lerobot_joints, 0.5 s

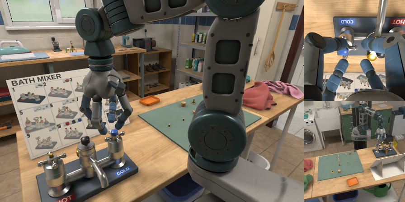R joints -29 -22 -5 115 0 70 -14, 390 304 201, 0 -1 -100, 44 90 -1, 42, tips 0 -31 157, 30 0 157, 0 30 157, -30 0 157. Torso joints 571. Base. Camera -80 326 478, 87 -28 -41, -30 -95 2
{"j1.pos": -28.7, "j2.pos": -22.1, "j3.pos": -5.4, "j4.pos": 115.5, "j5.pos": 0.3, "j6.pos": 70.3, "j7.pos": -13.6, "grip.pos": 26, "thumb_x.pos": 0.0, "thumb_y.pos": -30.7, "thumb_z.pos": 157.2, "index_x.pos": 30.5, "index_y.pos": 0.0, "index_z.pos": 157.1, "middle_x.pos": 0.0, "middle_y.pos": 30.4, "middle_z.pos": 157.0, "ring_x.pos": -30.4, "ring_y.pos": 0.0, "ring_z.pos": 157.3, "t1.pos": 570.6, "forward.pos": 0.0, "left.pos": 0.0, "turn_left.pos": 0.0}

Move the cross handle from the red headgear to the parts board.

{"j1.pos": -40.6, "j2.pos": -20.9, "j3.pos": 11.6, "j4.pos": 97.0, "j5.pos": -0.4, "j6.pos": 71.3, "j7.pos": -2.2, "grip.pos": 26, "thumb_x.pos": 0.0, "thumb_y.pos": -30.5, "thumb_z.pos": 157.2, "index_x.pos": 31.2, "index_y.pos": 0.0, "index_z.pos": 156.8, "middle_x.pos": 0.0, "middle_y.pos": 30.6, "middle_z.pos": 156.8, "ring_x.pos": -30.3, "ring_y.pos": 0.0, "ring_z.pos": 157.3, "t1.pos": 570.6, "forward.pos": 0.0, "left.pos": 0.0, "turn_left.pos": 0.0}
